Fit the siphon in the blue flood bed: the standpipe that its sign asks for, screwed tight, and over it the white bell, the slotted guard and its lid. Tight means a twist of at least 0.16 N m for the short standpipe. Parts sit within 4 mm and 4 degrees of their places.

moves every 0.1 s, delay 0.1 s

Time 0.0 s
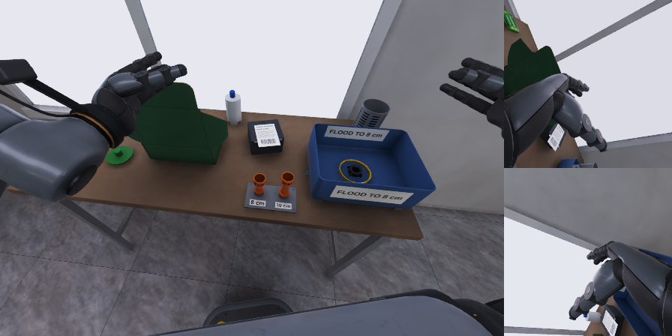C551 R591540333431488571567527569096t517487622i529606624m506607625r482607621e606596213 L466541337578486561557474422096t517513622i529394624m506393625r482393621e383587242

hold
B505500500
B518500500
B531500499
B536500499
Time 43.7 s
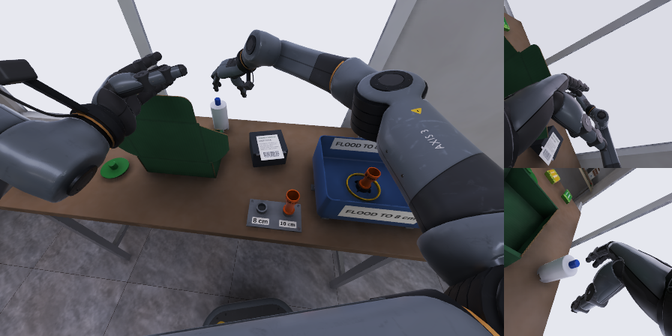C551 R482596416501592539407486533084t517496624i528597625m506597625r487540566e555547320 L466542337578486561557474422096t517513622i529394623m506393625r482393621e383588242

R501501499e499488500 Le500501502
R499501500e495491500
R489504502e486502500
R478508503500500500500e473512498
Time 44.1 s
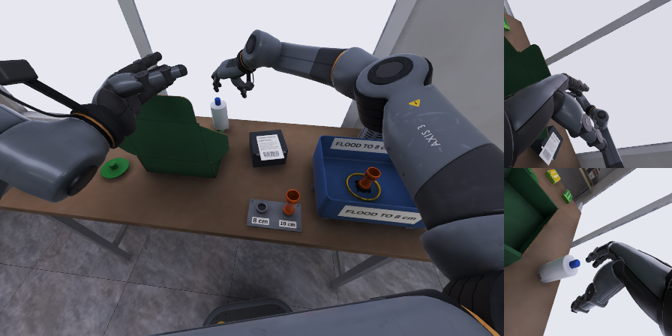C551 R481596416501592539407486533084t517496624i528597625m506597625r487540566e552544320 L466542337578486561557474422096t517513622i529394623m506393625r482393621e383588242

R471514503
R470515504
R480516502
R492516500
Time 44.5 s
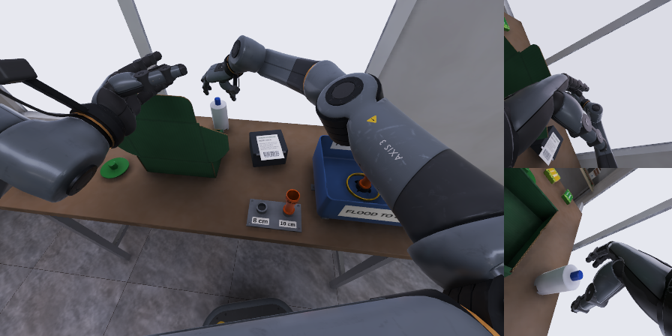C551 R470602417501592539406487533084t517496624i528597625m506597625r487540566e535555317 L466541337578486561557474422096t517513622i529394623m506393625r482393621e384587242

R499516501500501500500e488516494
R499517501e495510496
R499517501e500504499
R501518501e502498500
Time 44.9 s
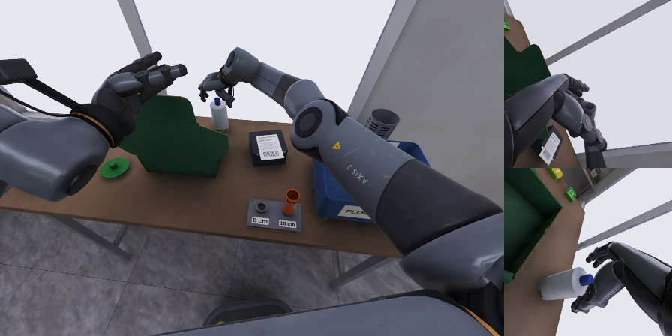C551 R468609417501592539407487533084t517496624i528597625m506597625r487540566e532559316 L466541337578486561557474422096t517513622i529394623m506393625r482393621e383587242

R502516500e502498500
R503510500e502496501
R502505500e502492501
R501501500e501491501
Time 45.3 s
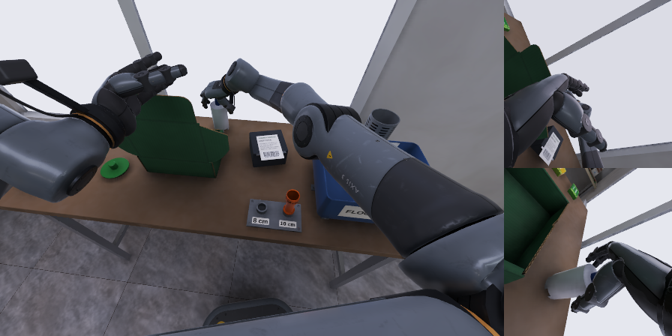C551 R469615417501592539407487533084t517496624i528597625m506597625r487540566e533557316 L466541337578486561557474422096t517513622i529394623m506393625r482393621e383587242

Re501495500
hold
hold
Rr500500501
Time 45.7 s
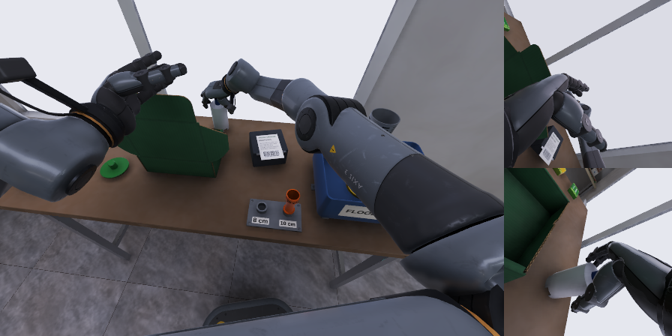C551 R469615417501592539407487533084t517496624i528597625m506597625r487540566e533555317 L466541337578486561557474422096t517513622i529394623m506393625r482393621e383587243

hold
hold
Rt500503500i500499500m500498500
Rt500505500i500496500m500495500
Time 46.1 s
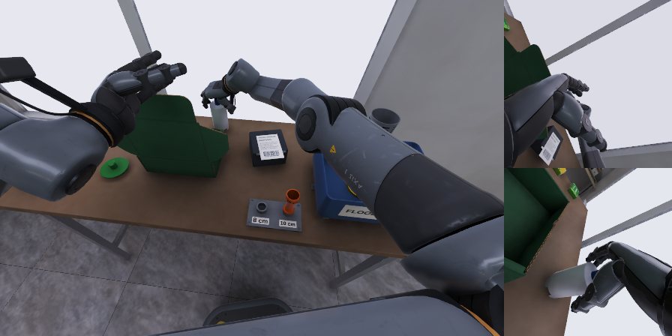C551 R469615417501592539407487533084t517496624i528597625m506596625r487540567e533555317 L466541337578486561557474422096t517513622i529394623m506393625r482393621e383587243

Rt500505500
Rt500505500i500496500m500495500
Rt500505500i500496500m500495500
Rt500505500i500496500m500495500
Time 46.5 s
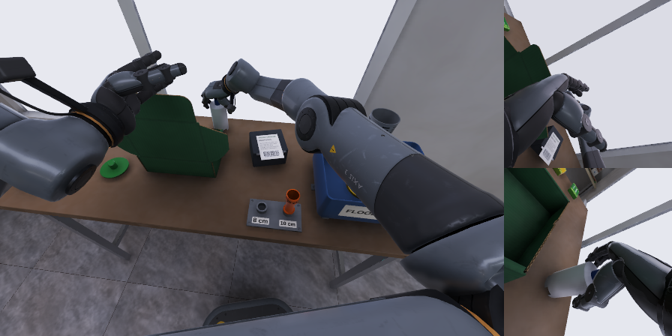C551 R469615417501592539407487533071t517503624i528592625m506590625r487540567e533556317 L466541337578486561557474422096t517513622i529394623m506393625r482393621e383587243

Rt500505500i500496500m500495500
Rt500505500i500496500m500499500
Rt500504500i500496500m500501500
Rt500504500i500496500
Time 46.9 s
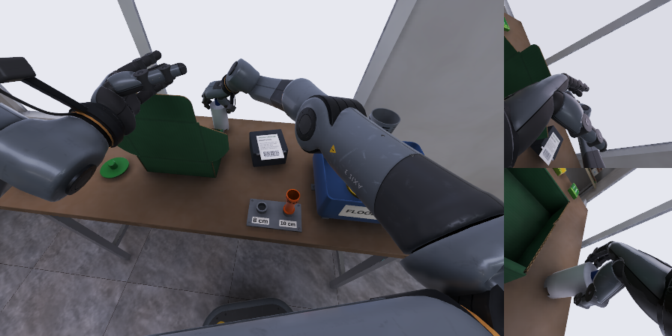C551 R469615417501592539407487533061t517509624i527586625m506588625r487540567e533556317 L466541337578486561557474422096t517513622i529394623m506393625r482393621e383587243

Rt500504500i500496500
Rt500504500i500501500
Rt500502500i500499500m500498500r500500499
Rt500507500i500496500m500496500r500500498
Rt500512499i499492500m500493499r500500497
Rt501513499m500493499r500500497
R500498500t501514499i499491500m500493499r500500497
R499489501m500493499r500500497e498500500
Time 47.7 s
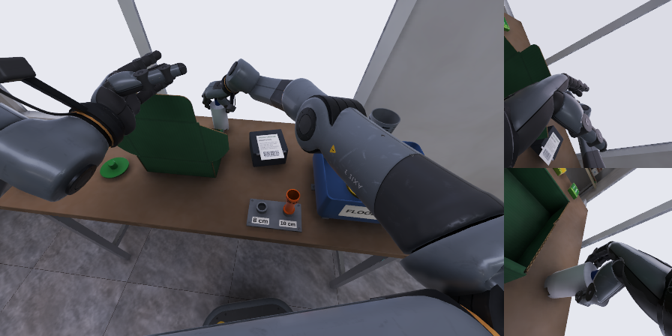C551 R469615417501592539407487533057t517512624i527585625m506586625r487541564e533555317 L466541337578486561557474422096t517513622i529394623m506393625r482393621e383587243

R499478501t501514498r500500497e502497501
R505474498r500500497e517477506
R511471495e528461509
R511468491r500501497
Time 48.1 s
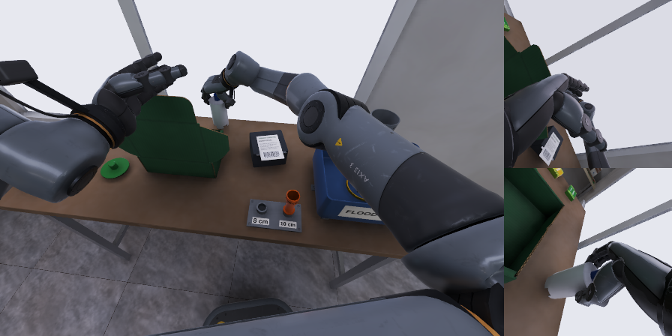C551 R470607417501592539407487534056t517512623i527585625m506585625r487541560e540547319 L466541337578486561557474422096t517513622i529394623m506393625r482393621e384588242

R522472484500499500500
R534475477e552456498
R542479472499499500500t502515499r500501498e557462492
R545483470499498500500e554467486
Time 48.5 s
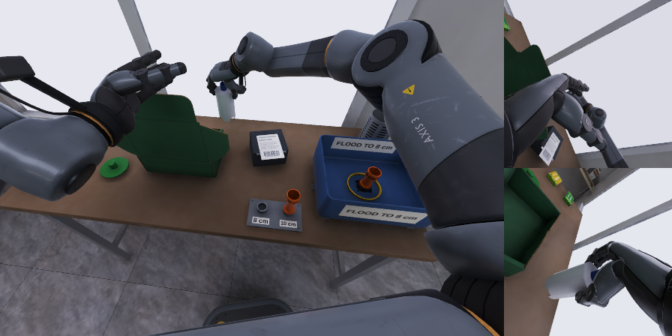C551 R483593408501592540406487533056t517512623i527585625m506585625r487542558e560528318 L466541337578486561557474422096t517513622i529394623m506393625r482393621e383587242

R545487470
R545489470499499500500
R545489470
R546488470498499500500
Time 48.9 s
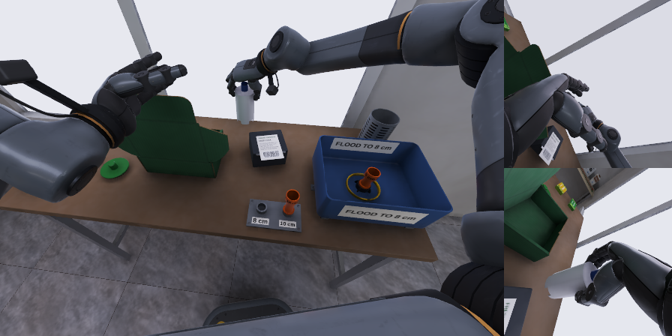C551 R502587395499591540406486531056t517512624i527585625m506585624r486542556e582518308 L466541337578486561557474422096t517513622i529394623m506393625r482393621e383587242

R547488471
R546489471499499500500
R545489471
R546489471498499499500e538503463
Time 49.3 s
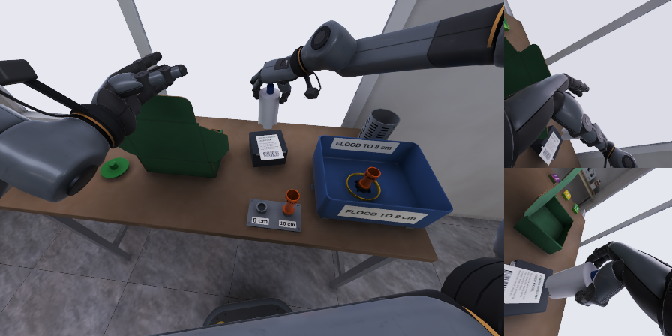C551 R519582383498592540405486529056t517512624i527585625m506585624r486542556e600514293 L466541337578486561557474422096t517513622i529394623m506393625r482393621e383587242

R546489471498499499500e538511461
R547490471e535515459
R546489471499499500500e531516456
R546489471
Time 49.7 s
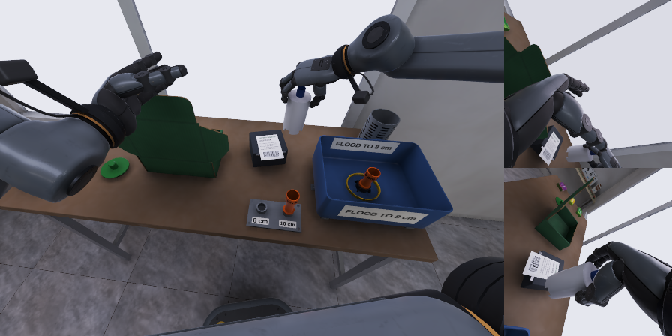C551 R539577371498592540405486528056t517512624i527585625m506585624r486542556e615520275 L466541337578486561557474422096t517513622i529394623m506393625r482393621e383587242

R546489471498499499500
R546489471498499499500
R546489471499499500500
R546489471499499500500
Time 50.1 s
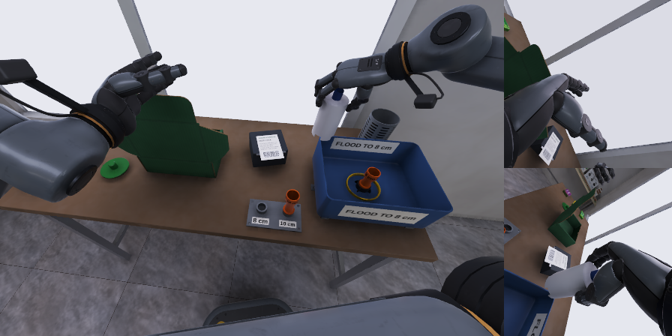C551 R559571358498592540404486526056t517512624i527585625m506585624r486542556e623528255 L466541337578486561557474422096t517513622i529394623m506393625r482393621e383587242

R546489471498499500500
R546492471498499500500
R545500472499499500500
R542510473499499500500e498519468
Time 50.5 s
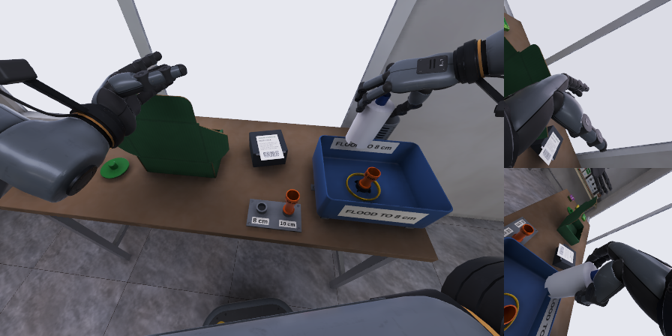C551 R578567345497592540404486525056t517512624i527585625m506585624r486542556e625535237 L466541337578486561557474422096t517513622i529394623m506393625r482393621e383587242

R530523481498499500500e498515479
R515533491e498503490
R506533497e499496495
R501525499e499495500
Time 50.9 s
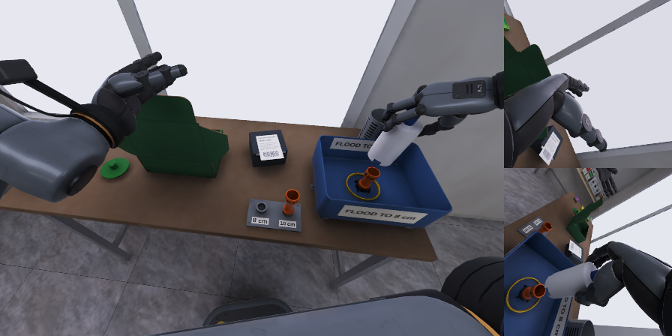C551 R588577338497592539404487524056t517512624i527585625m506585624r486542556e624539231 L466541337578486561557474422096t517513622i529394623m506393625r482393621e383587242

R500514499500499500500
R501506499
hold
R500500500
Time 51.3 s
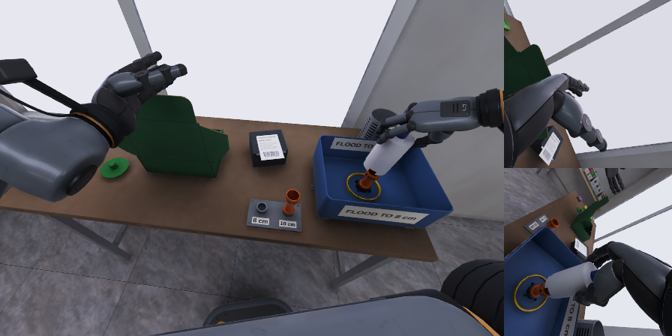C551 R589583338497592539404487523056t517512624i527585625m506585624r486542556e624538231 L466541337578486561557474422096t517513622i529394623m506393625r482393621e383587242

hold
hold
hold
R501507500498500499500
R501515501497500498500
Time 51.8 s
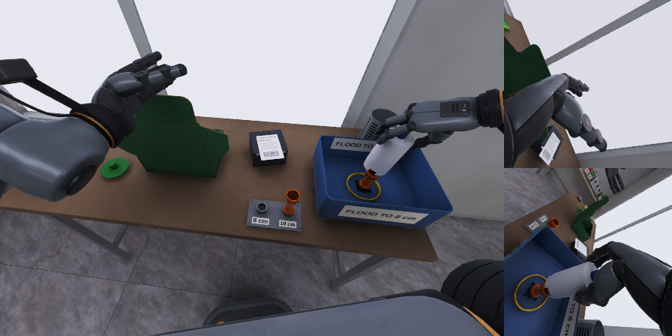C551 R589584338497592538404487523056t517512624i527585625m506585624r486542556e624537232 L466541337578486561557474422096t517513622i529394623m506393625r482393621e383587242

R501521502497500498500t500515498r500501500e501491507
R500525501e501492505
R500526500e500493506
R500525499e500494505
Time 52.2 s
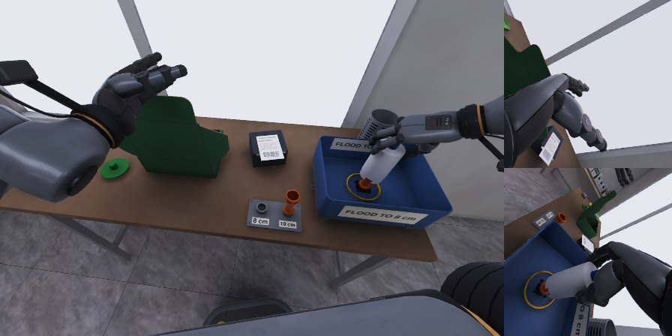C551 R589595339499594535403490524056t516512623i527585625m506585624r486543556e624534235 L466541337578486561557474422096t517513622i529394623m506393625r482393621e383587242

R500523499e500494506
R500520500e500493507
R500518499e500495506
R500515499e500495505
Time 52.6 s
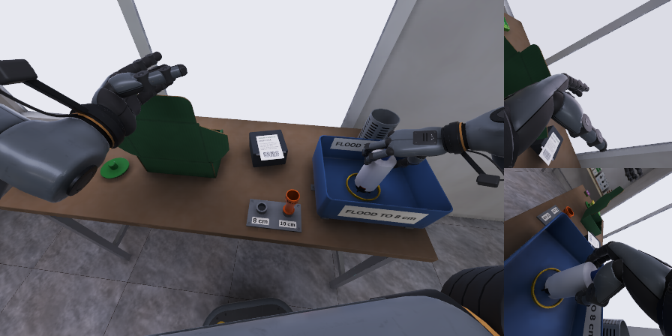C551 R589605338499594535403490523056t516512623i527585625m506585624r486543556e624532238 L466541337578486561557474422096t517513622i529394623m506393625r482393621e383587242

R500511500e500495506
R500509500e500497505
R500505500e500498502
Re499497502
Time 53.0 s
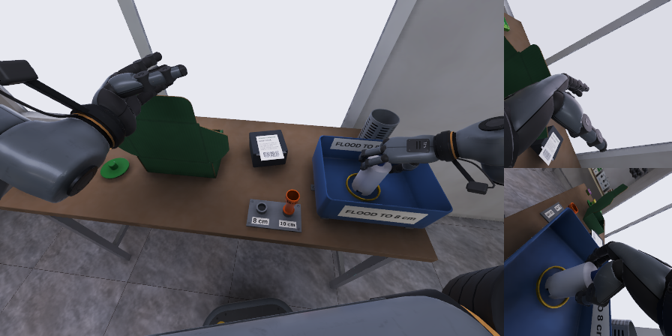C551 R589608339499593536403490523056t516512623i527585625m506585624r486543556e624530240 L466541337578486561557474422096t517513622i529394623m506393625r482393621e383587242

R500502500t502515499
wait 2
R500501500t502511499i500494499m500496500
Rt501504500i500498500m500499500
R500500500t500499500i500501500m500501500
R500498500i500502500m500501500
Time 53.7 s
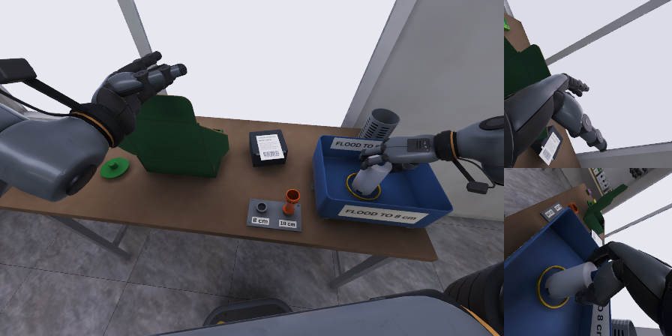C551 R589608339499593536403490524058t516511624i527585625m506585624r486543556e624529240 L466541337578486561557474422096t517513622i529394623m506393625r482393621e383587242

R500489500t500498500i500502500m500502500
R500477500t500498500i500503500m500503500
R501466503500501500500t500493500i500505500m500506500r500499502
R503460508t500488500i501510500m500510500r500499505
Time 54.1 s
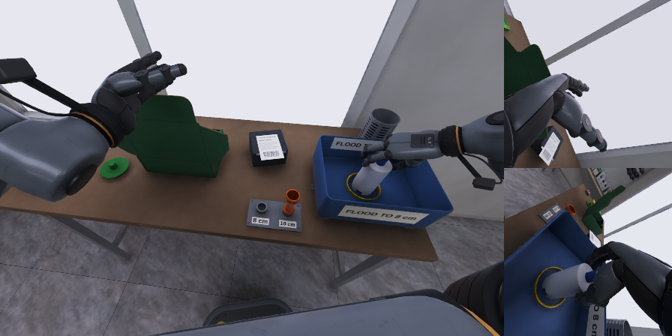C551 R589601339499593536403490524063t516509624i527588625m506588624r486543556e623528237 L466541337578486561557474422096t517513622i529394623m506393625r482393621e383587242

R509465522499501499500t501486500i501514499m500514500r500499505
R515475536499502497500t501484498i501514499m500515500r500499505
R519488544500502497500r500499505
R520497547500502497500r500499504
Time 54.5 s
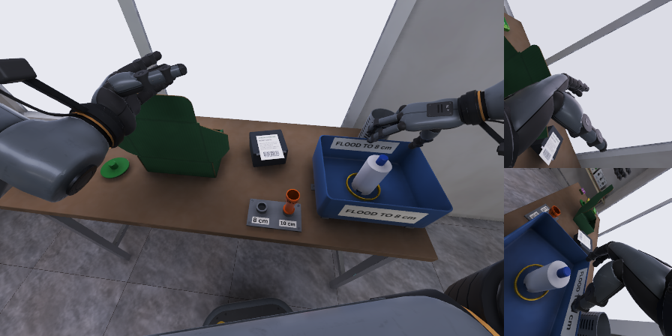C551 R594587350502594535404492526096t517492623i529604624m506604625r487542562e624527248 L466541337578486561557474422096t517513622i529394623m506393625r482393621e383587242

R520501547500502497500t500497499i500501500r500499503
R520503546500503496500r500499502
R520505546501503496500t500499500e491502543
R519506544501502496500
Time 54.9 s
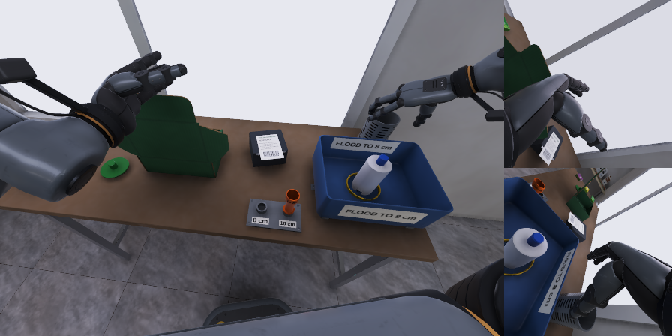C551 R603588370507594534404496529096t517487622i529606623m506607625r487540566e621528267 L466541337578486561557474422096t517513622i529394623m506393625r482393621e383587242

R517505539501502496500
R515508532500502497500
R510509522501502497500
R506511512
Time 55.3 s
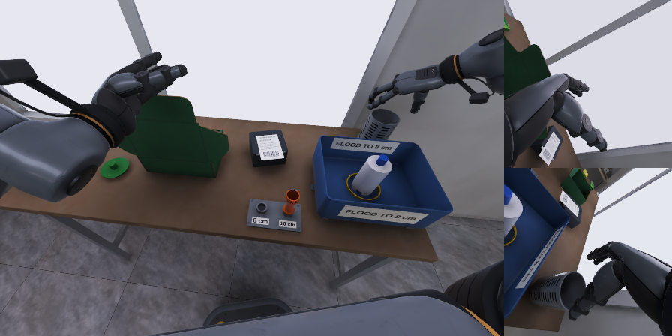C551 R610591386511593534405500532096t517487622i529606623m506607625r487540567e616532281 L466541337578486561557474422096t517513622i529394623m506393625r482393621e383587242

R503507505
R502503502
hold
hold
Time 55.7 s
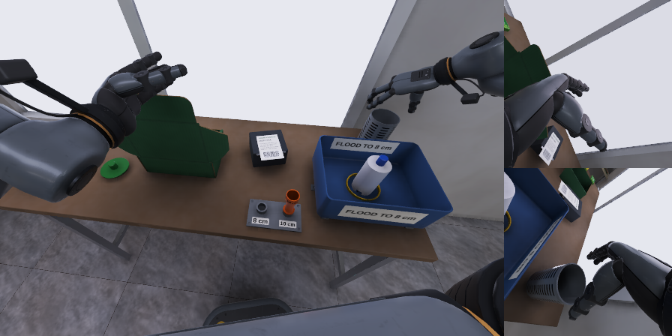C551 R611594389513593534405501533096t517487622i529606623m506607625r487540567e615533283 L466541337578486561557474422096t517513622i529394623m506393625r482393621e383587242

hold
R501508499
R503516499
R503519500
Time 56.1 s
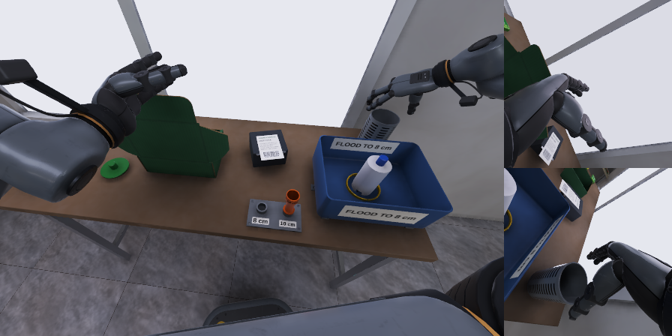C551 R612597389513593534405501533096t517487622i529606623m506607625r487540567e616534284 L466541337578486561557474422096t517513622i529394623m506393625r482393621e383587242

R501518500
R500517500
R500515500
R500512499
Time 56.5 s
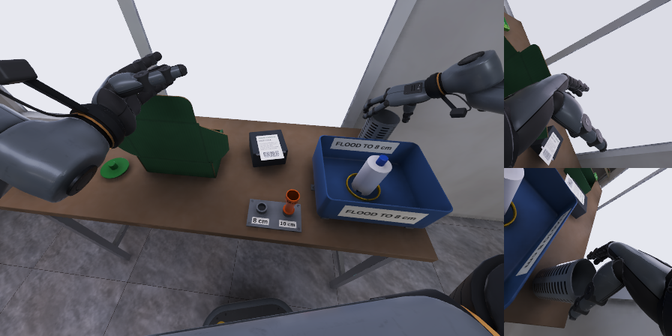C551 R612605389513593534405501533096t517487622i529606623m506607625r487540567e615537285 L466541337578486561557474422096t517513622i529394623m506393625r482393621e383587242

R500509499
R500505500
R500502500
hold
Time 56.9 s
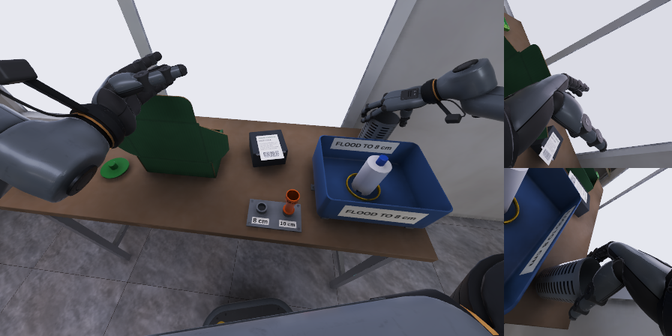C551 R612607389513593534405501533096t517487622i529606623m506607625r487540567e615538285 L466541337578486561557474422096t517513622i529394623m506393625r482393621e383587242

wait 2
Rt500505501i500496501m500495500
hold
Rt500504501i500496501m500495500
Rt500506501i499494500m500495500
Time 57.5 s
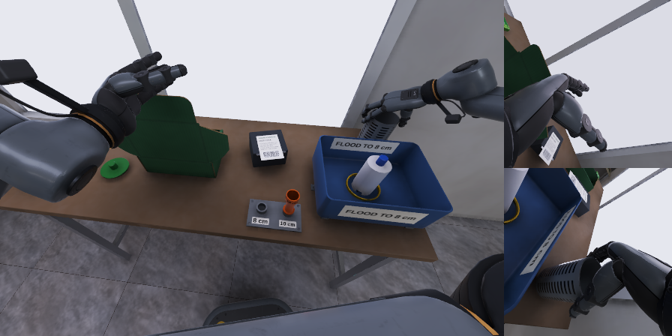C551 R612607388513593534405501533095t517491623i529602624m506603625r487540567e615538285 L466541337578486561557474422096t517513622i529394623m506393625r482393621e383587242

Rt500508501m500495500
Rt500503501i500495500m500495500
Rt500502500i500499500m500499500
Rt500508501i500495501m500496500r500500499
